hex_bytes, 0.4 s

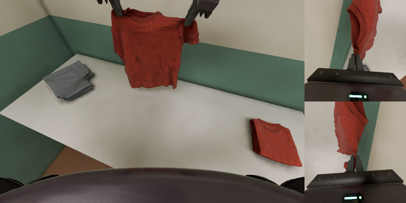R 126 167 468, -18 87 47, 5 -47 88, 4. L -115 141 481, 8 88 47, -5 47 -88, 3. Base. Head 0 54. Camera 637, 0 82 58, 100 0 0

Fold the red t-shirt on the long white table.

812802805800800800F1D7EC7FF804800800800FE686D984A77800800
